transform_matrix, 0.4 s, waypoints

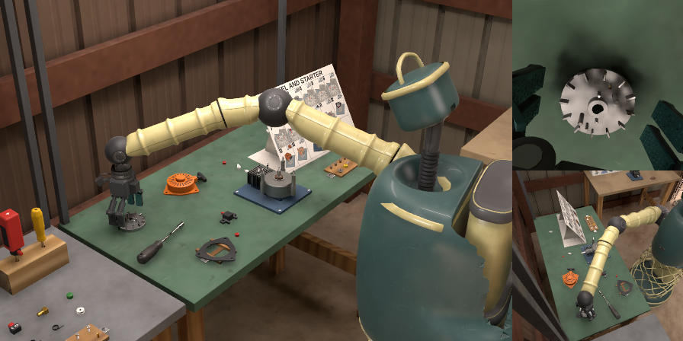R 945 94 36, 0 -1 -100, 19 -98 1, 112. Base. Camera -301 1530 1279, 41 -76 -50, -88 -48 0
matrix: 0.982 0.189 -0.001 0.945 0.189 -0.982 -0.006 0.094 -0.003 0.006 -1.000 0.036; gripper: 0.112
base: 0.000 0.000 0.000

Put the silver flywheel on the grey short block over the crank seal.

matrix: 0.996 0.084 -0.003 0.947 0.084 -0.996 -0.006 0.089 -0.004 0.005 -1.000 0.022
